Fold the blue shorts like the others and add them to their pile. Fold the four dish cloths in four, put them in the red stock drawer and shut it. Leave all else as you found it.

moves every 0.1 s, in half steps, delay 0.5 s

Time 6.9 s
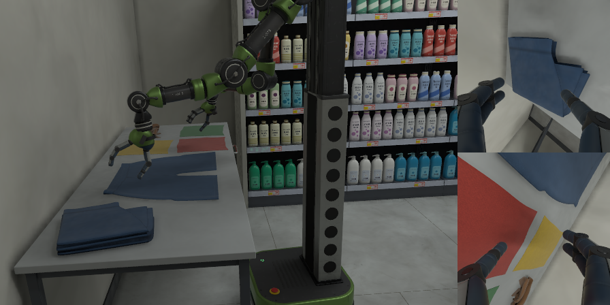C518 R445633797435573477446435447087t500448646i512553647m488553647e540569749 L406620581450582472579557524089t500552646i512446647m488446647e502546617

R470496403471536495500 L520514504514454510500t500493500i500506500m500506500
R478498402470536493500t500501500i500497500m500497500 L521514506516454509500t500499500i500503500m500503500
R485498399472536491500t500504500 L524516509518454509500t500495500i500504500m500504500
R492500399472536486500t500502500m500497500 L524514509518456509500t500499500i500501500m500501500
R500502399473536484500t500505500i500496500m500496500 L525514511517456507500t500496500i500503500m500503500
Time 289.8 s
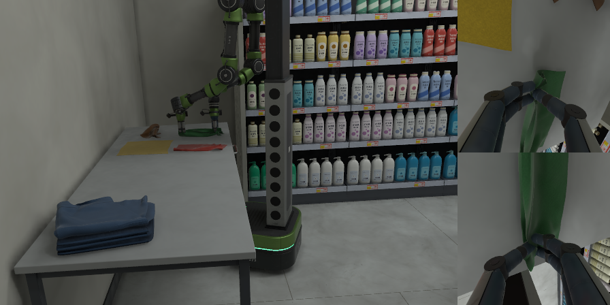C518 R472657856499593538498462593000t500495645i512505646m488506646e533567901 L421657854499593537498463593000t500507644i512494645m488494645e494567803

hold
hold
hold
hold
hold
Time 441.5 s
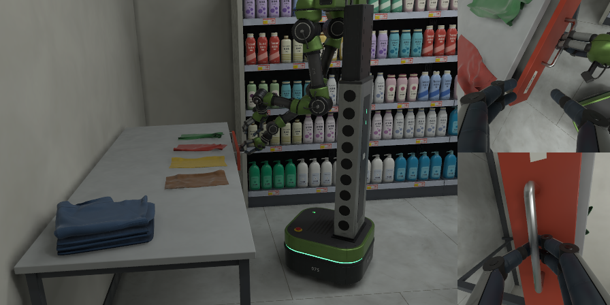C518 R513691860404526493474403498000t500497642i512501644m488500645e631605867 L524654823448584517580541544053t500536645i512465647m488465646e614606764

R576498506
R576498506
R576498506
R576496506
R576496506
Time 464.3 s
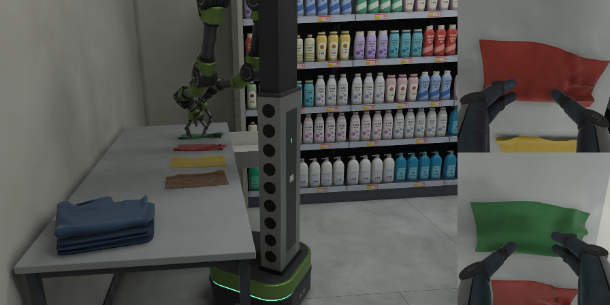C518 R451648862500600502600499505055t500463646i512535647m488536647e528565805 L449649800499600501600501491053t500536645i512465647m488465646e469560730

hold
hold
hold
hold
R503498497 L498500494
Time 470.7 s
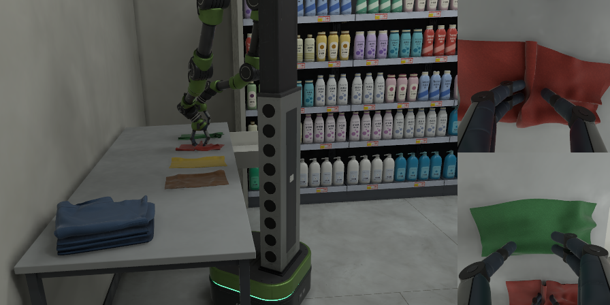C518 R450649862500600500600500497055t500463646i512535647m488536647e528565806 L452664801500600500599500489022t500518646i512480646m488479646e464553743

Lt500495500i500504500m500504500
L503504495t500495500i500504500m500504500
Lt500495500i500504500m500504500
Lt500499500i500504500m500505500
Li500505500
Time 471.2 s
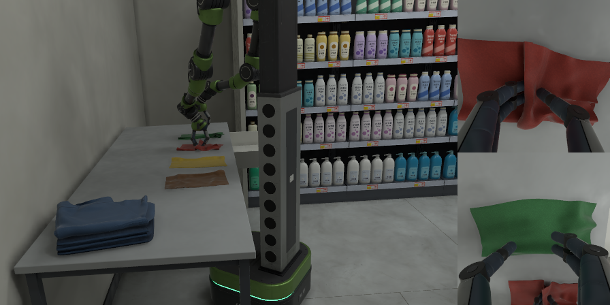C518 R450649862500600500600500497055t500463646i512535647m488536647e528565806 L452664801500600500599500489008t500511645i512486646m488486646e464553743

Li500506500m500506500
L503504495i500506500m500501500
Lt500492497i500505498m500505498
Lt500481491i500513494m500514494
L504502494t500471483i500520489m500522489
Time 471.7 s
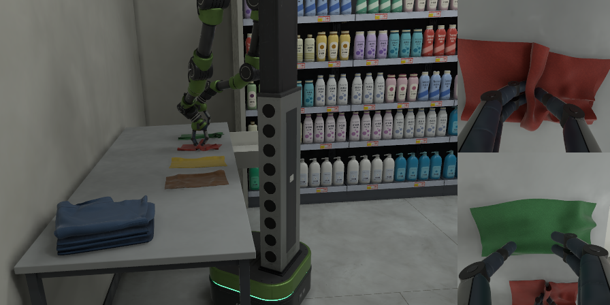C518 R450649862500600500600500497055t500463646i512535647m488536647e528565806 L452664801499600500599501489003t500509646i512489647m488489647e464553743

Lt500470481i500523488m500523488
L502502493
hold
hold
L503496497
L504492494
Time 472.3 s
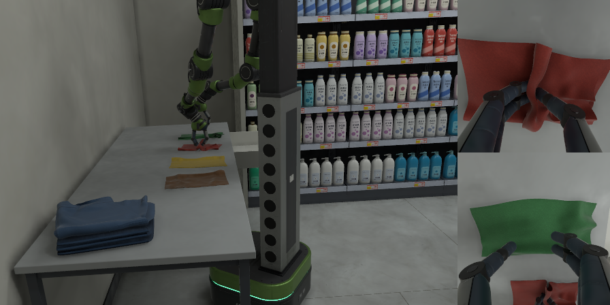C518 R450649862500600500600500497055t500463646i512535647m488536647e528565806 L452664801499600500599501489000t500508646i512491647m488491646e464553743

L505484496
L505476496
L505466496
L505458496
L505450496
L503444497501500502500
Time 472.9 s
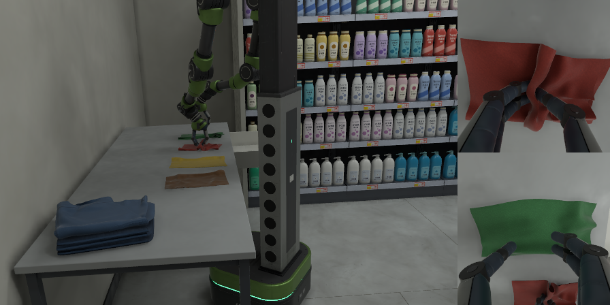C518 R450649862500600500600500497055t500463646i512535647m488536647e528565806 L453663801500600500599500489000t500508645i512491647m488491646e465554741

L503442497501500504500
L501438497504500505500
L501438497504500507500
L503438495505500509500
L503440497505500509500
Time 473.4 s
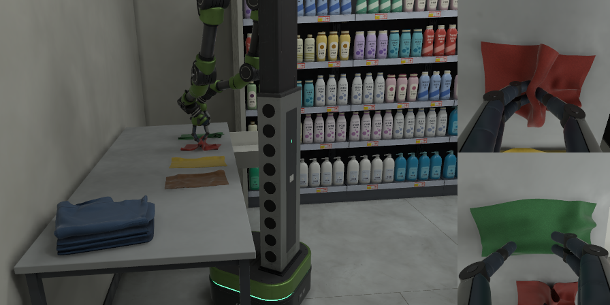C518 R450649862500600500600500497055t500463646i512535647m488536647e528565806 L453655801499600500599501489000t500508645i512491647m488491646e469559733

L501440497505500509500
L501444497505500509500
L501448497504500507500
L501458497504500505500
L501464497504500505500
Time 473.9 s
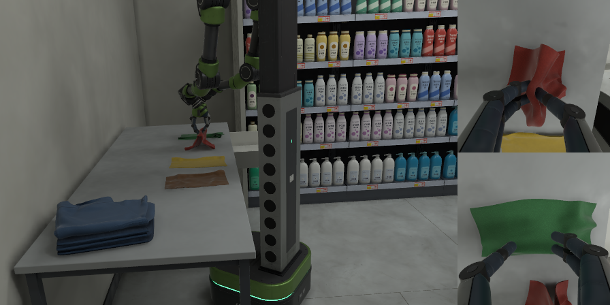C518 R450649862500600500600500497055t500463646i512535647m488536647e528565806 L453642801494600503599506489000t500508645i512491647m488491646e473562725

L501472497
L501478497501500504500
hold
hold
hold
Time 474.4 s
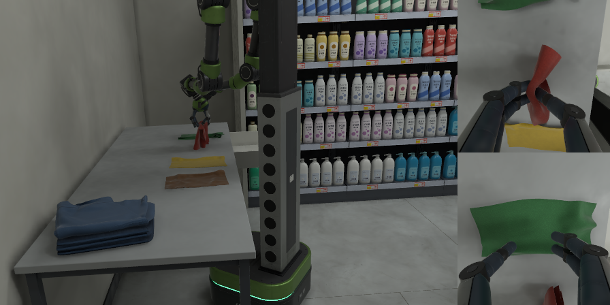C518 R450649862500600500600500497055t500463646i512535647m488536647e528565806 L453632801489599506599511489000t500508645i512491647m488491646e476564720

hold
hold
hold
hold
hold
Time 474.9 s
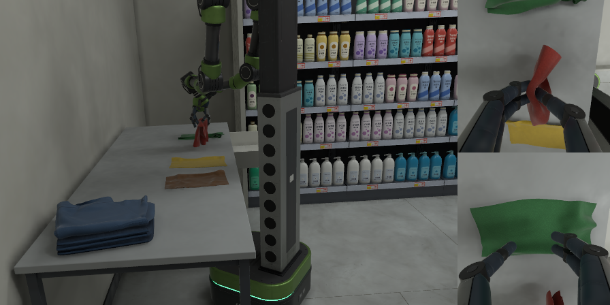C518 R450649862500600500600500497055t500463646i512535647m488536647e528565806 L453630801488599507599513489000t500508645i512491647m488491646e476564719

hold
hold
hold
L501498497
hold
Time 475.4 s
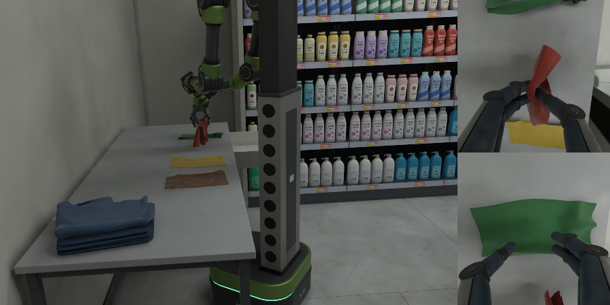C518 R450649862500600500600500497055t500463646i512535647m488536647e528565806 L453630801488599507599513489000t500508645i512491647m488491646e476564719

hold
hold
hold
hold
hold
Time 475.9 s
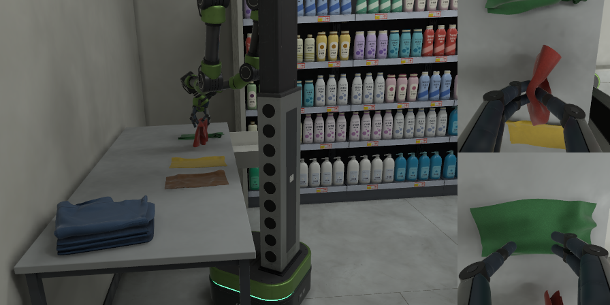C518 R450649862500600500600500497055t500463646i512535647m488536647e528565806 L453629801488599507599513489000t500508645i512491647m488491646e476564719

hold
hold
hold
R501502497
R501508497
R502514499500502500500
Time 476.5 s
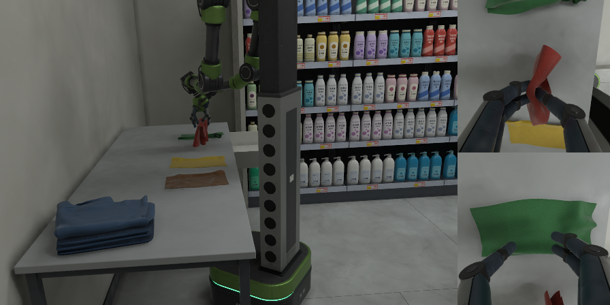C518 R450649862500600500600500497055t500463646i512535647m488536647e528565806 L453629801488599507599513489000t500508645i512491647m488491646e476564719

R500520500
R500528500
R499534498
R501538497
R501540497
R502536499
R500530500
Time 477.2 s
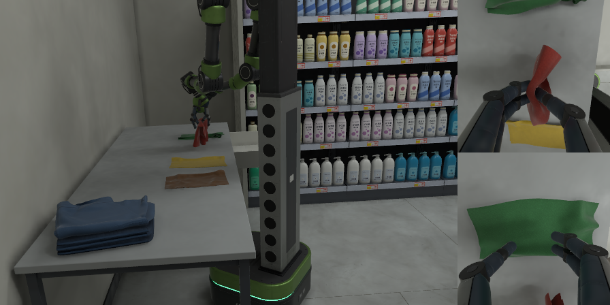C518 R450652862500600500600500496055t500463646i512535647m488536647e526565807 L453629801488599507599513489000t500508645i512491647m488491646e476564719

R501524497
R499516498
R499508498
hold
R501500497
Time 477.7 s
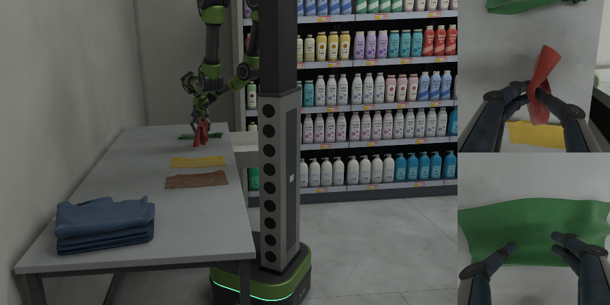C518 R450660862500600500600500496055t500463646i512535647m488536647e523564810 L453629801488599507599513489000t500508645i512491647m488491646e476564719

hold
hold
R501500497
R501502497
R501504497
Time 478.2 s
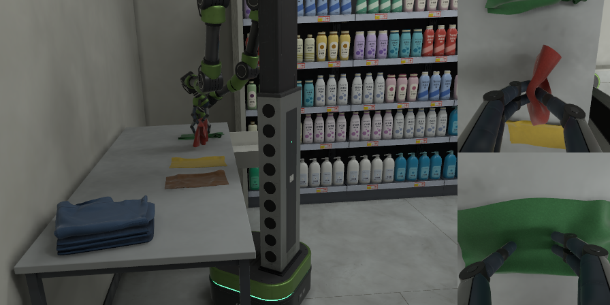C518 R449663862500600500600500496055t500463646i512535647m488536647e522563811 L453629801488599507599513489000t500508645i512491647m488491646e476564719

R501506497
hold
R502504499
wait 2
R501504497
hold
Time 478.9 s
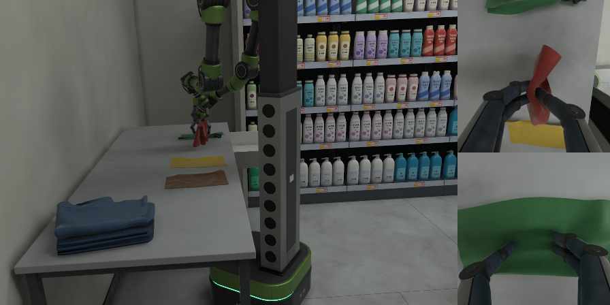C518 R450664862500600500600500496055t500463646i512536646m488536647e522563811 L453629801488599507599513489000t500508645i512491647m488491646e476564719

hold
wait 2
R501504497501500497500
R501504497501500496500t500505500i500495500m500495500
hold
Rt500505500
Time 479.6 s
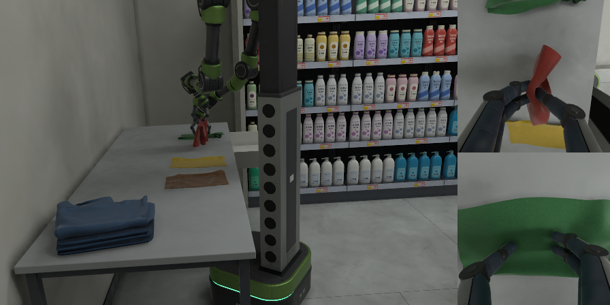C518 R449664862500600500600500496055t500464646i512536646m488536646e521563812 L453629801488599507599513489000t500508645i512491647m488491646e476564720

Rt500505500i500495500m500495500
Rt500505500i500495500m500495500
Rt500505500
Rt500505500i500495500m500495500
Rt500505500i500495500m500495500
Rt500505500
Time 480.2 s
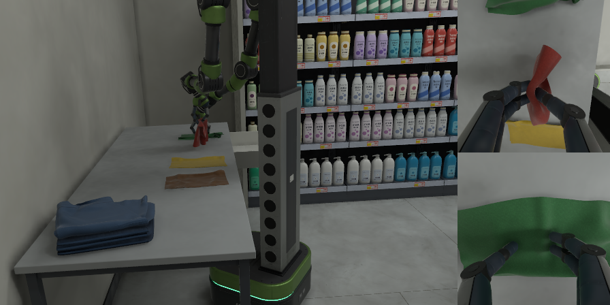C518 R449664862501600500600499496047t500467645i512532646m488532646e521563812 L453629801488599507599513489000t500508645i512491647m488491646e476564720

R503506497i500495500m500495500
Rt500504500i500495500m500495500
Rt500504500
Rt500504500i500496500m500495500
R505504496t500504500i500496500m500496500
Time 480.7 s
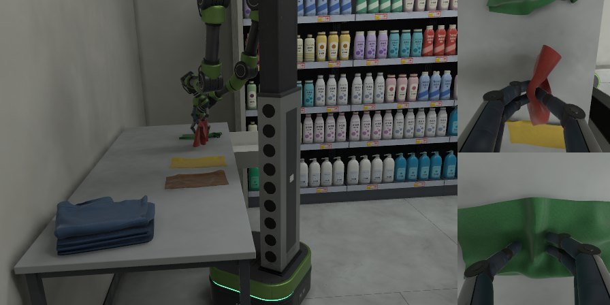C518 R449664862501600500600499496035t500473645i512525646m488525646e521563812 L453629801488599507599513489000t500508645i512491647m488491646e476564719

Rt500504500i500496500m500496500
Ri500496500m500496500
Rt500503500i500496500m500496500
R503506497t500503500i500496500m500496500
Rt500503501i500496501m500496501
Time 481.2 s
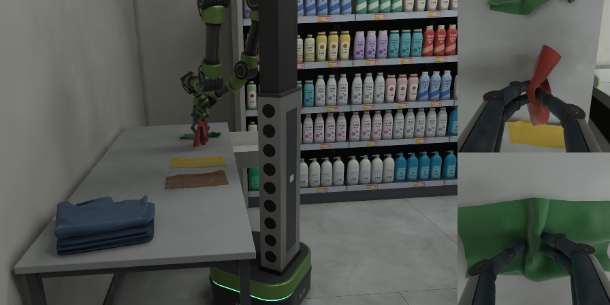C518 R449664862501600500600499496024t500478645i512519646m488519646e521563812 L453629801488599507599513489000t500508645i512491647m488491646e476564719

Rt500503501i500496501m500496501
R503504497t500503501i500496500m500496500
Rt500504500i500495500m500495500
Rt500504500i500495500m500495500
Rt500504500i500495500m500495500
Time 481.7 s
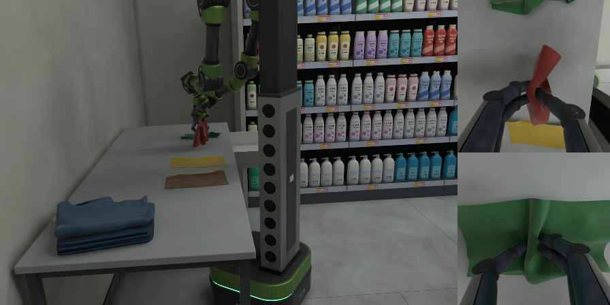C518 R449664862501600500600499496014t500482645i512514646m488514646e521562812 L453629801488599507599513489000t500508645i512491647m488491646e476564719

Rt500504500i500495500m500495500
Rt500504500i500495500m500495500
Rt500499500i500494500m500494500
Ri500494499m500494499
R503506495t500508497i500494497m500494497
